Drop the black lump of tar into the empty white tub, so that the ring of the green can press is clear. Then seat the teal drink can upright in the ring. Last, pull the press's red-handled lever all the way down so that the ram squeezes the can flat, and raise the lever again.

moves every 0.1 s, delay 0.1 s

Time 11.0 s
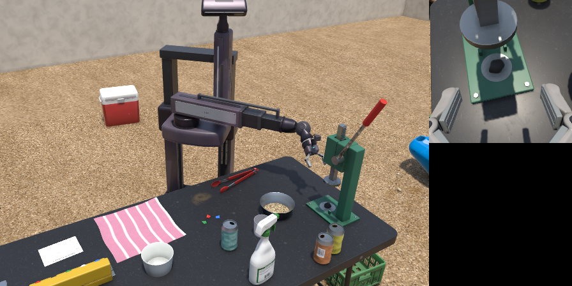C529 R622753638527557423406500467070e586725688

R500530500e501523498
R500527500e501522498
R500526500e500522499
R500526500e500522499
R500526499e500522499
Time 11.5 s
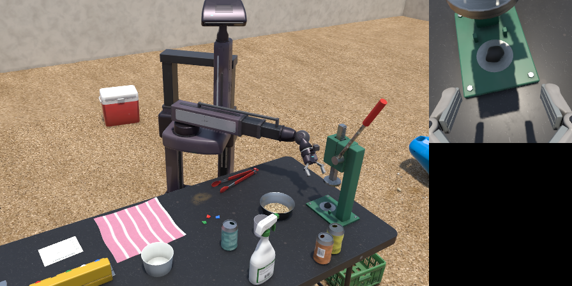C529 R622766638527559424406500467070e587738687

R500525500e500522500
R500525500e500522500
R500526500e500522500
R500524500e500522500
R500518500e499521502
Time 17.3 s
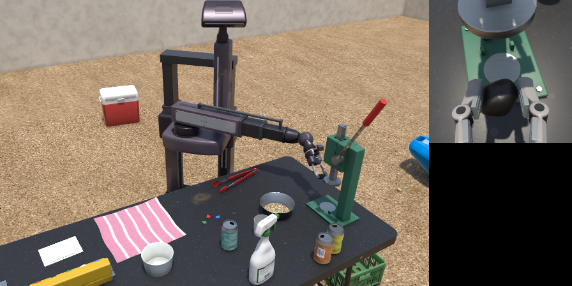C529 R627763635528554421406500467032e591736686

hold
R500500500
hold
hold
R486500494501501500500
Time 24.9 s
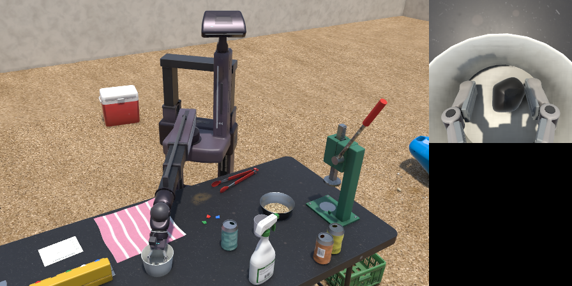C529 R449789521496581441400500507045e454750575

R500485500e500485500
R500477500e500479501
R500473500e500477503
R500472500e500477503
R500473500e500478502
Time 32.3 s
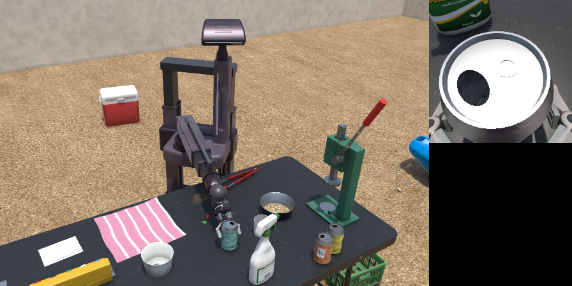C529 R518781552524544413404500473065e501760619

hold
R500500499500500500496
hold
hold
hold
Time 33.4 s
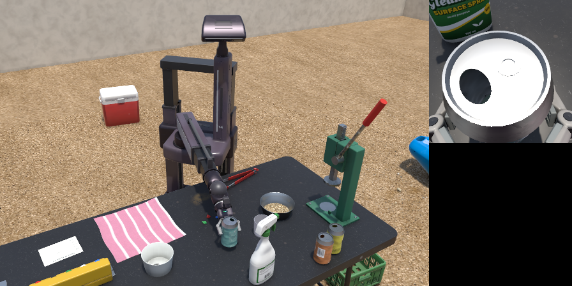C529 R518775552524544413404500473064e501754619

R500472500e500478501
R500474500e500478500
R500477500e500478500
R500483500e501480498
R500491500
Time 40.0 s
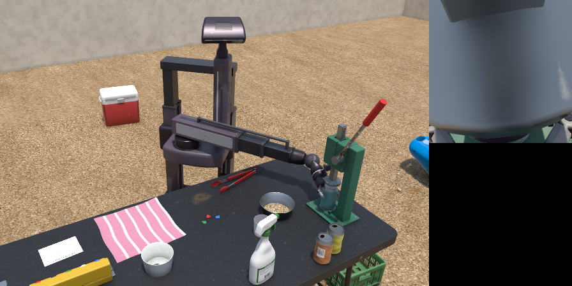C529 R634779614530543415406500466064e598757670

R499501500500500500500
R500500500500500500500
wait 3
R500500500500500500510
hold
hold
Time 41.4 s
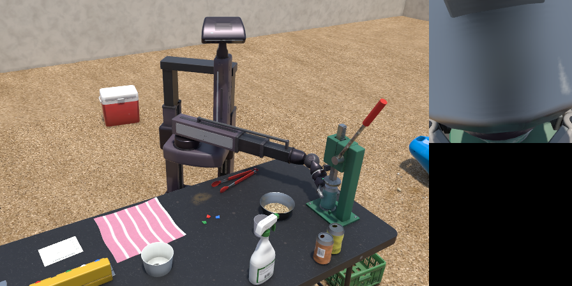C529 R634779616531544416406500466070e597757671

R488499531499500500500
R486498534
R487499535
R489499532
R490499526
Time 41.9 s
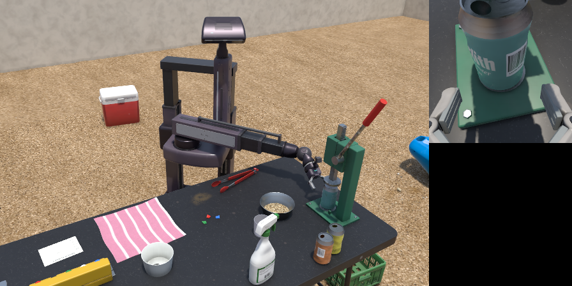C529 R628778633530543415406500466070e590757686

R494499514500500500500
hold
hold
R500500500
hold
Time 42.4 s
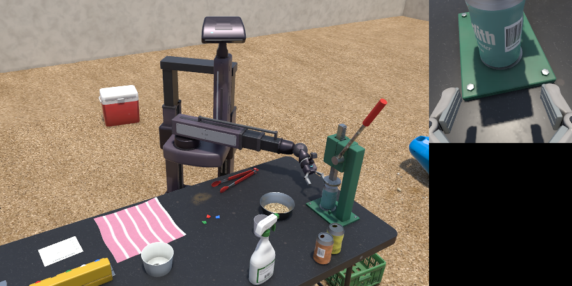C529 R625778640530543415406500466070e587757692

R500499500
R500496500e500496500
R500492500e500492500
R500487500e500488500
R500485499e500485500
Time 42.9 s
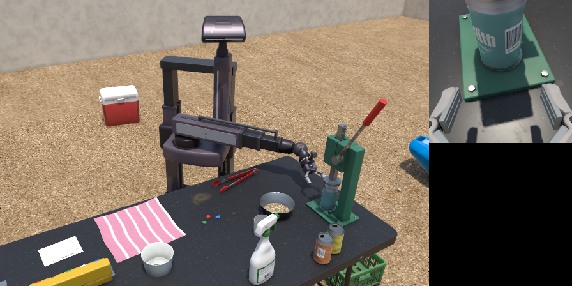C529 R625776640530542415406500466070e587755693

R500482499e500482500
R500479500e500480500
R500476500e499478501
R500473500e499478501
R500470500e499478502
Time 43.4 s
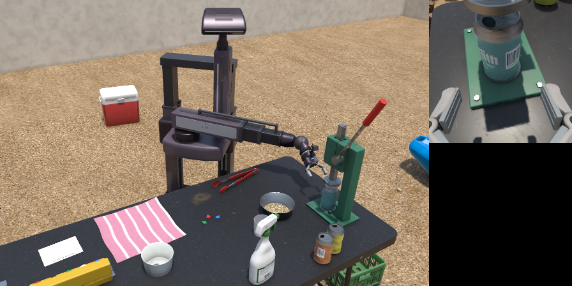C529 R625766640530542415406500466070e587745693

R500472500e499478501
R499473500e499478500
R500473500e499478500
R500474500e500478500
R500475499e500478500
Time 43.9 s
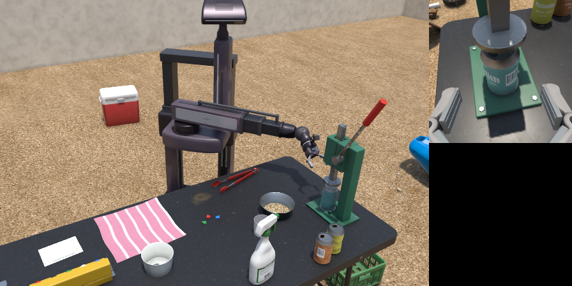C529 R625753640531540414406500466070e587733693

R500475499e500478500
R500474500e500478500
R500474500e499478501
R500474500e499478500
R500474500e499478500
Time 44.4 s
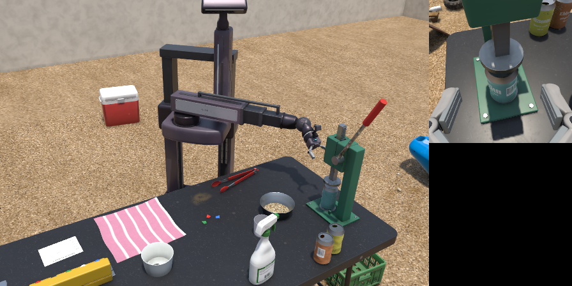C529 R625740640531541414406500466070e587720693

R500474500e499478501
R499473500e499478500
R500473500e499478500
R500475500e500478500
R500475500e500478500
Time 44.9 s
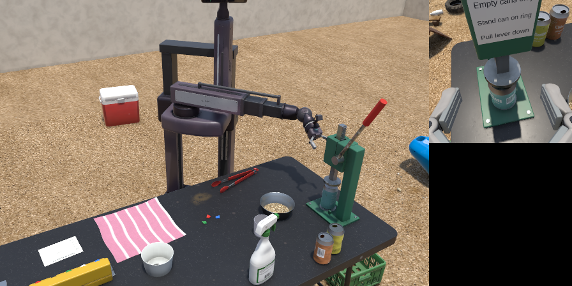C529 R625728640531540414406500466070e587708693

R500474499e500478500
R500473499e500478500
R500474500e499478500
R500474500e499478501
R500474500e500478500
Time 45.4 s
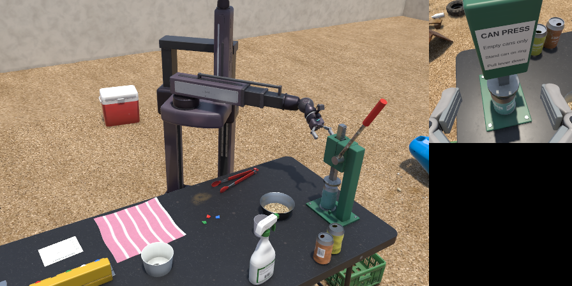C529 R625715640531541414406500466070e587695693

R500473500e499478500
R499474500e499478500
R499474500e499478500
R500474499e500478500
R500474499e500478500
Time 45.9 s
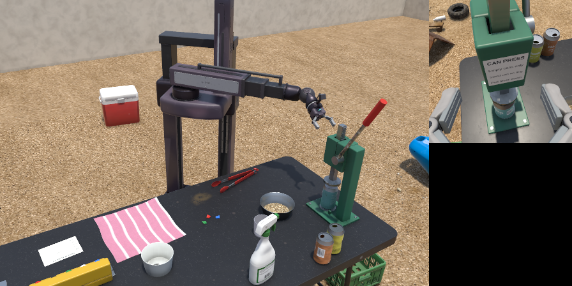C529 R625703640531541414406500466070e587683693

R500474500e500478500
R500474500e500478501
R500474500e500478500
R500474500e500478500
R500475500e500478500
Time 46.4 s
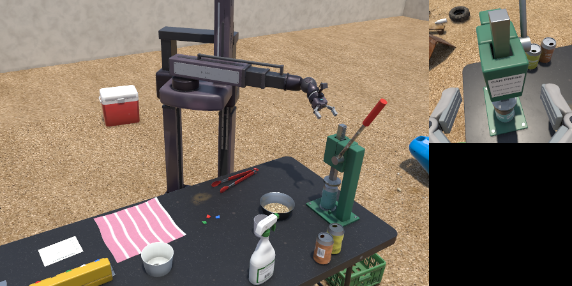C529 R625690640531541414406500466070e587670693

R500477500e500478499
R500481499e500478499
R500485499e500484499
R500490500e500490500
R500494500e499495501
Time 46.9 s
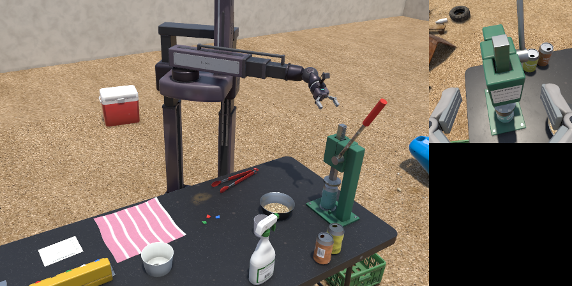C529 R625680640530543415406500466070e587659692

hold
hold
hold
R498502490502494498500
R496504479505488496500
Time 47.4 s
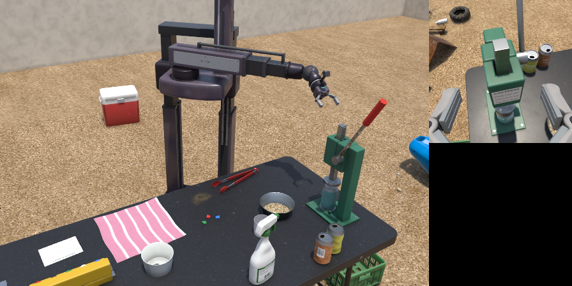C529 R625678639531543415406500465070e587657692

R495505472507484495500
R495505471507483494500
R495503473506484494500
R495501476505486495500
R496501477505487496500
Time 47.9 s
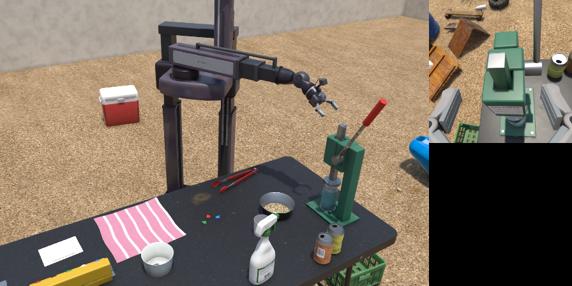C529 R622680625557547433420514442070e575657675

R497500477505488496500
R496499477504489495500
R496498477504489495500
R496496476503488494500
R496494474503488494500
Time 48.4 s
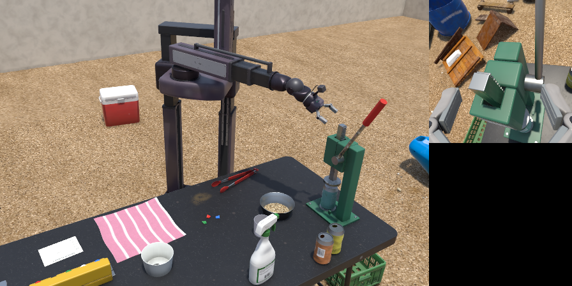C529 R620680612574546450436526428070e567657656

R496490476501488492500
R497486479499487490500
R498482481498485489500
R498478480496484487500
R497474478495482485500
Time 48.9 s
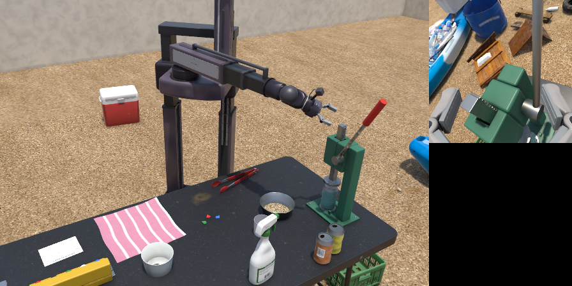C529 R618673600590532471460534415070e559657637

R497470478494481483500
R497468479493480482500
R498468478493479481500
R500469476494479482500
R505471470497478483500
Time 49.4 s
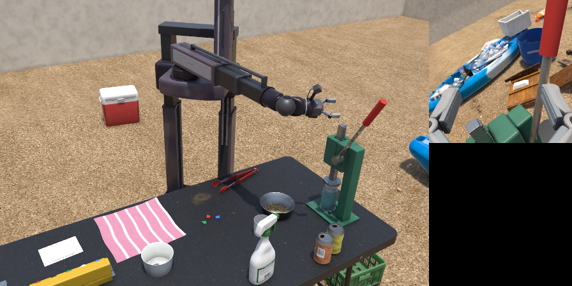C529 R616657588600500503503528404070e555657612

R511474465499477484500
R519480460503478488500
R527485458507481493500
R534489460509483497500
R538491465509485499500
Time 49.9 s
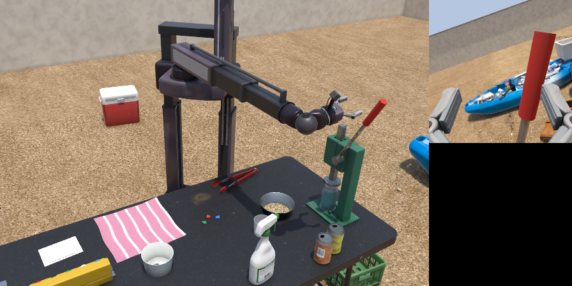C529 R625646568590477538544527414070e567657575

R539494481507489500500
R538496500504494500500
R532498512
R525499514
R514500508
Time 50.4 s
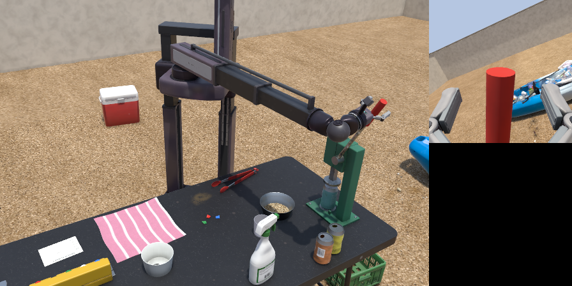C529 R644644564583473549555534424070e589657561

R505500502
hold
hold
R500500501500500500471
hold
hold
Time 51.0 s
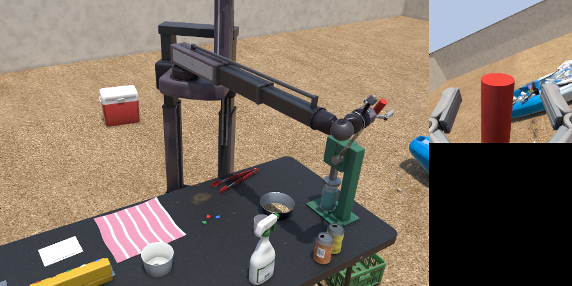C529 R647644565583473548555534424068e593657564

hold
hold
hold
R498498502499500498500
R492494509498501494500
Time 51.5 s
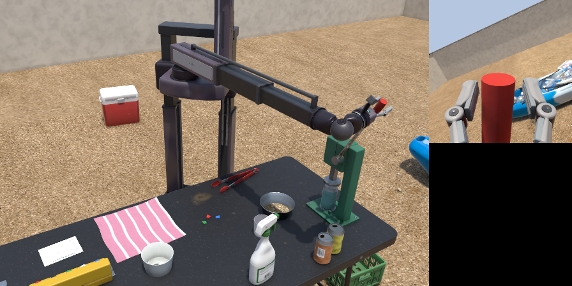C529 R647644565583473548555534424041e593657564

R487490518496503490500
R483488526493505487500
R481487531491505486500
R479488533490506486500
R479490534490507486500
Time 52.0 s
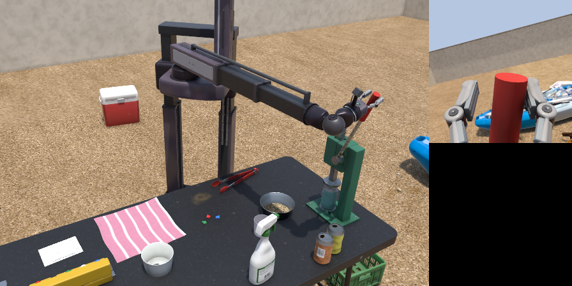C529 R640640576580463547555516418041e587657574

R479492534489507487500
R479494534488507489500
R478496534487508490500
R478498535486508491500
R479500535485508493500
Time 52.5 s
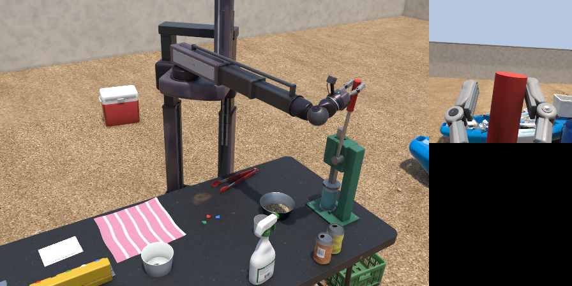C529 R630636594578455545543486411041e578658594

R479503534485507494500
R479505534485507495500
R475507540483505496500
R477508537484506498500
R481512533484505500500
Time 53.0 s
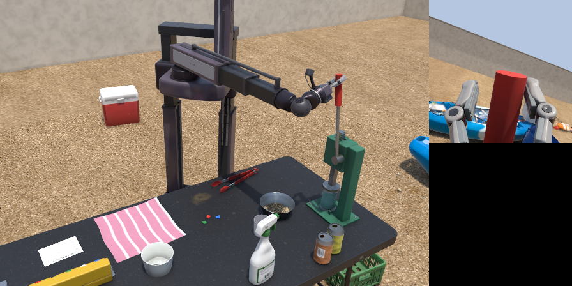C529 R619638613579460546528457414041e566658611

R482515531483505501500
R478515534482504501500
R481516532482504502500
R484519529482503503500
R484521528481502504500
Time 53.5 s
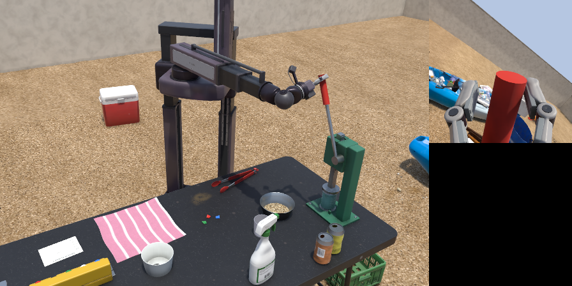C529 R609646630584476548521433429042e553658627

R482521527481502504500
R485521524482501504500
R488522521482500505500
R488523520482499505500
R487523521481499505500
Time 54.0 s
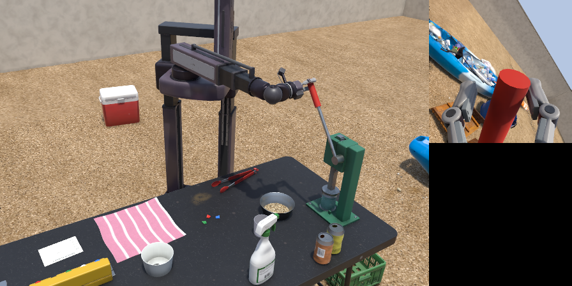C529 R601657643587499550525415454043e545657640

R489523519482499505500
R490523517482498506500
R491524515482497506500
R492523514483497507500
R492521513485497506500
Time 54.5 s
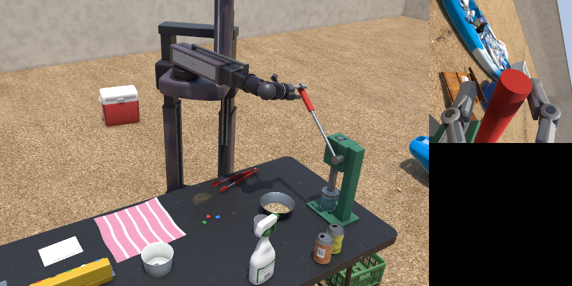C529 R595669653584524549535408485043e540658650

R494516508488497505500
R497508503
hold
hold
hold
R500502500
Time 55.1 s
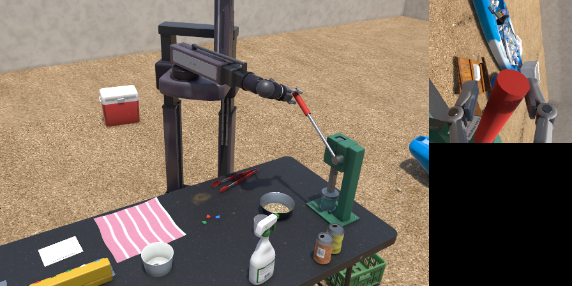C529 R593676657580538547542409502041e539658655

R500505500
R500510500e500509500
R500514499e500514500
R500519499e500518500
R500522499e500521500
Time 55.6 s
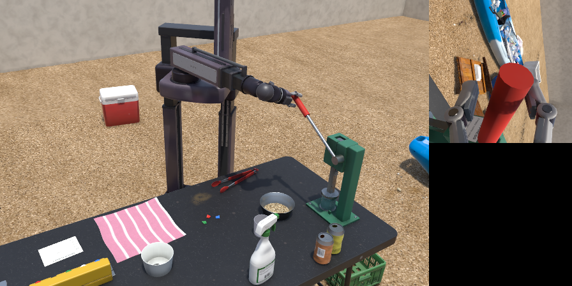C529 R593681657580538547542409502042e539661655

R500526499e501522500
R500531498e501523501
R500530498500500500500e501522501
R500526499e500522500
R500526500e500522500
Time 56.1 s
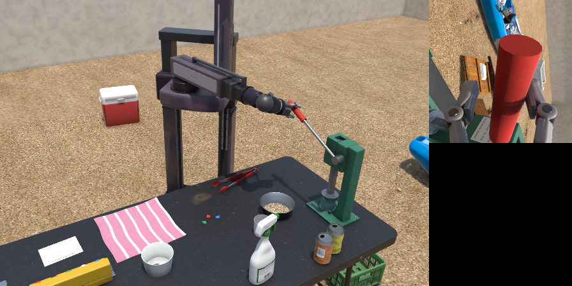C529 R593694657579540546544410503042e539674655

R500526499e500522500
R499525499e499522500
R499527498e499522500
R500526498e500522500
R500525499e500522500
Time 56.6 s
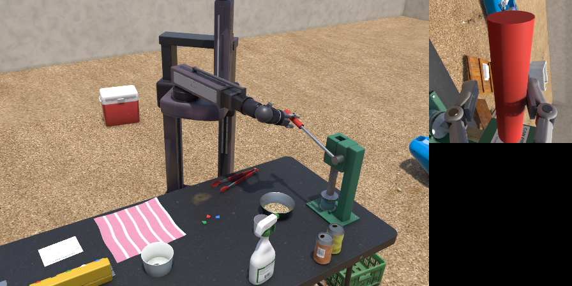C529 R593707657579540546543410503042e539686655

R500525499e500522500
R500525499e500522500
R500525499e500522500
R500529498e500523500
R500527498e500522500
